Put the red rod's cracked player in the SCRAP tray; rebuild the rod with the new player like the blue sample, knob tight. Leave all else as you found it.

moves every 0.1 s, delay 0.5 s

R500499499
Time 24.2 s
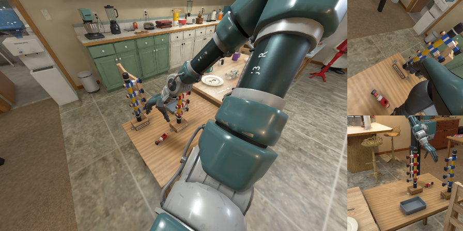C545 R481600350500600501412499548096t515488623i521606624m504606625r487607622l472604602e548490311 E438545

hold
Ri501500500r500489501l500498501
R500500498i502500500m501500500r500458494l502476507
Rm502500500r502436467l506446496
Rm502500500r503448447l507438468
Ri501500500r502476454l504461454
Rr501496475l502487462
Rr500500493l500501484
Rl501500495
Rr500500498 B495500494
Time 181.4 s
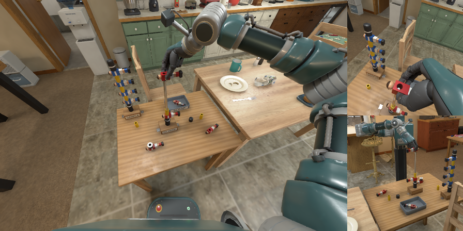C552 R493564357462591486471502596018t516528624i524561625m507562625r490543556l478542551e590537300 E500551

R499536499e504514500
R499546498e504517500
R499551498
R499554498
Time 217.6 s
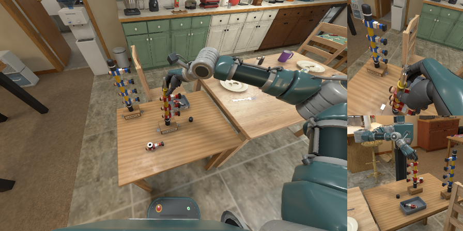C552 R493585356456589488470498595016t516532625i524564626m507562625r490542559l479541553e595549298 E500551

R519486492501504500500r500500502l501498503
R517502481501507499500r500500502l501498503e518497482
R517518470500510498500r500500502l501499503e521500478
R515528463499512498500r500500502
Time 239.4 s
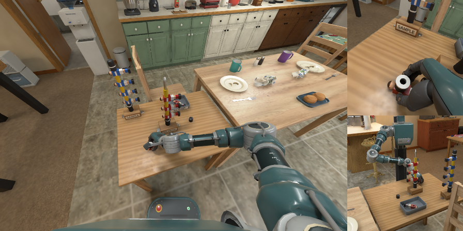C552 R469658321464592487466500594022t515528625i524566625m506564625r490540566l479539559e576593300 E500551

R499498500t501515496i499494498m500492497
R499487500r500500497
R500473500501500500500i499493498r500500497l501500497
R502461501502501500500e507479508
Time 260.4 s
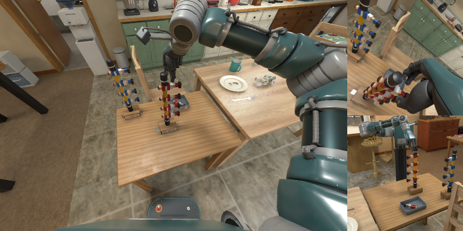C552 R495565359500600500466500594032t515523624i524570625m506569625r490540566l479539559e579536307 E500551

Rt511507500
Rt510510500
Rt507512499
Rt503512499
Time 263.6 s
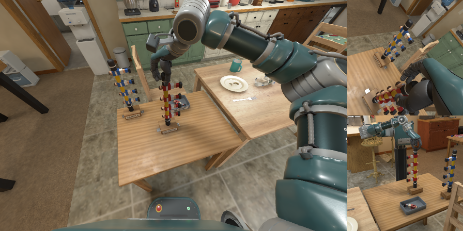C552 R490565348499600500429499571033t518525624i523571625m507574626r490540566l479539559e582540306 E500551

R475500520500488500500i499490499m500501500e473500515
R468500510500489500500i500496500
R479500494i500500501
R491499484501499500500i500501500
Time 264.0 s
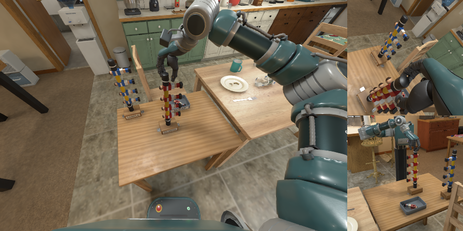C552 R497565356499600500429500571037t516523624i525579626m506571626r490540566l479539559e585542305 E500551

R490499482t505504500i500501500
R485499483t509505500
R483500484500500500500t510508500
R500500478500494500500t509512499
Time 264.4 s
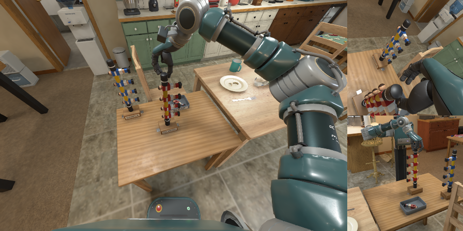C552 R489566360500600499421500561036t510519624i524570625m506571625r490540566l479539559e578542308 E500551

R522500472500488500500
R528499485500490500500t499500500
R517499506500495500500t497497500
R508500520
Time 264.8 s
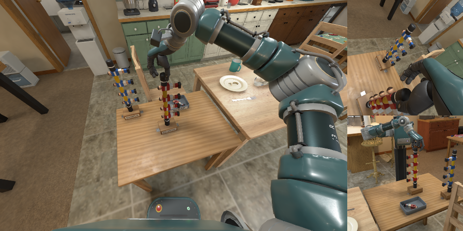C552 R484565355500600500420500560038t515518625i524571625m506571625r490540566l479539559e576541309 E500551

R510501524t498498500
R510501515m498493498
R507500505m499493498
Rm500495499
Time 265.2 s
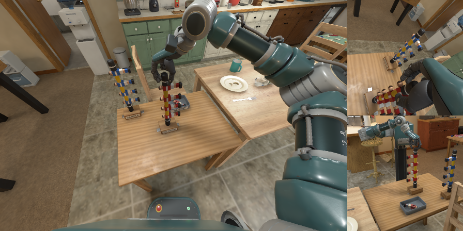C552 R492565349499600500413500550034t517524624i524571625m508575626r490540566l479539559e583544306 E500551

Ri498492499m500496499
Ri498490498
R502501499i498489498
R508501504i498488498
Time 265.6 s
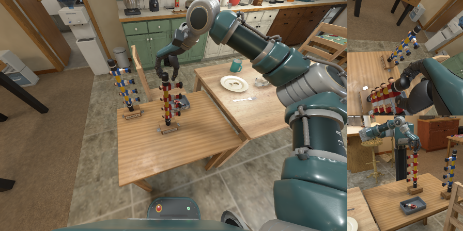C552 R495565355499600500413500549037t515522624i525577626m506572625r490540566l479539559e584545306 E500551

R512500511500500500500i498487498e503499498
R495500515500494500500i498485498m501500500
R471500513500488500500i498484498m500502501
R467500501500489499500i499491498m500503501
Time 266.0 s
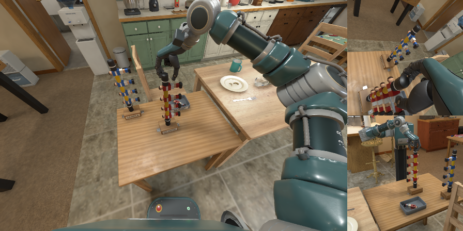C552 R495565356500600500413500550037t515522624i525577626m506570625r490540566l479539559e584545306 E500551

R482500490500495499500i501503501
R495499482i501508501
R495500480t505504500i501509502
R489500481t508505501
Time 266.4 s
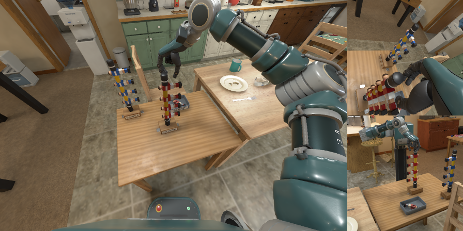C552 R492565361499600500409499542030t515522624i523564624m506569625r490540566l479539559e577545309 E500551

R487500482500500500500t509508500
R505500480500494500500t508511500
R528500479500487500500t504510499e527506487
R531500492500489501500t499501500e521507490
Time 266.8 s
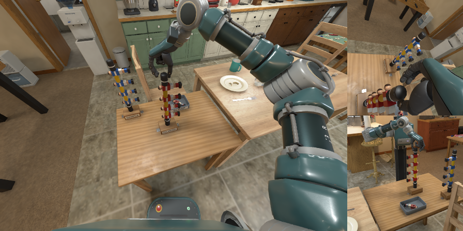C552 R488565357500600500408500538037t508518624i523568625m506571625r490540566l479539559e576545309 E500551

R515499510t497498500e504503498
R502500521t497496500e490501506
R503501527500501499500m499495499
R510501526m499492498
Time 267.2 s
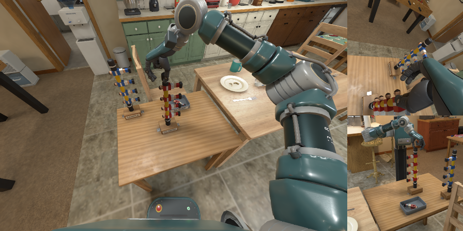C552 R491566349500600500404500530031t518525624i523571626m506571625r490540566l479539559e582546307 E500551

R511501521500500499500m499493498
R491500513500494499500i499493499m500498500
R467500504500488500500i499491499m500501501
R467499493501489500500i500495499
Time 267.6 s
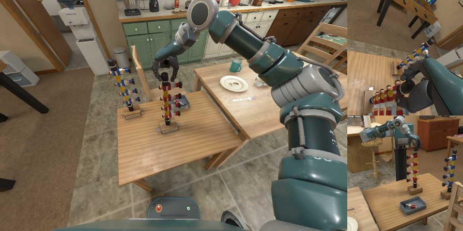C552 R494566355499600500403499525037t516523624i524573626m507576626r490540566l479539559e581547308 E500551

R485499486i500499500
R500499482i500501500m500501500e510499496
R500499479t505504500
R495499478t510503501
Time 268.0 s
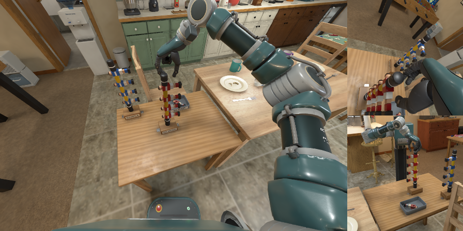C552 R490566361500600499401500516033t515522624i524571625m506570625r490540566l479539559e572548311 E500551

R493499477499500500500t515503501
R509499477499494500500t520507501
R529499480499488500500t524512501
R528500499500490500500t507506499
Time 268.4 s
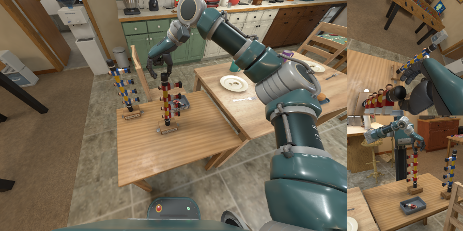C552 R487566356500600501401500512035t504521623i524570625m506571626r490540566l479539559e573546310 E500551

R511501515t497500500
R497501523t493498500
R497501528e486496506
R502502533m496498499e488494505
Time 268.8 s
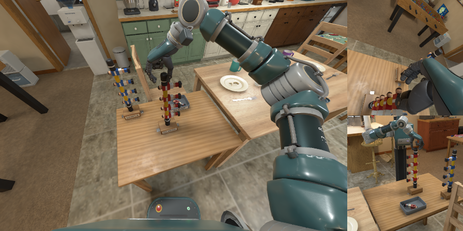C552 R492565349500600501400500503033t520523625i524571625m506571626r490540566l479539559e579548309 E500551

R503502528500501500500t499499500m497493498
R488500513500495500500
R468498494501488500500i499494499
R469498483501489499500i500498500m501500500
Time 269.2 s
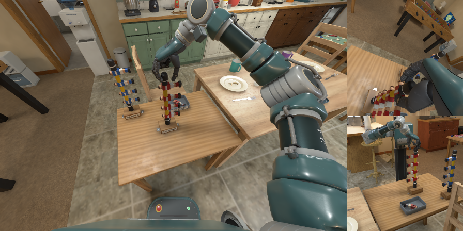C551 R494565356500600500400500498036t516524624i524571625m509577627r490540566l479539559e575549312 E500551

R490499482501494499500
R509499486500493500500i500501500
R515499489500487501500
R510499493500489501500t507504500
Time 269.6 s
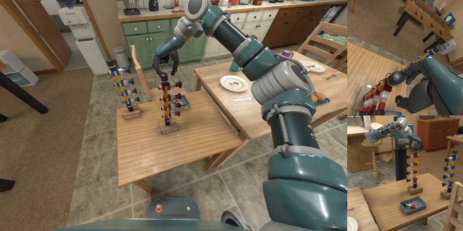C552 R491566361499600499400499493033t515523624i524571625m506571625r490540566l479539559e570548312 E500551

R503500496t506504500
Rt501501500
hold
Rt499500500
